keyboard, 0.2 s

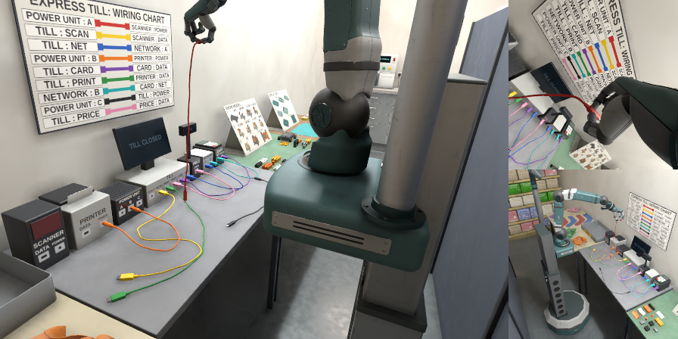R -161 -8 1024, 9 90 42, -91 -9 40, 0, tips 17 35 106, 19 55 108, 7 46 62. Base. Camera 1343, 2 36 93, 100 -5 0

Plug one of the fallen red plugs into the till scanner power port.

> x1
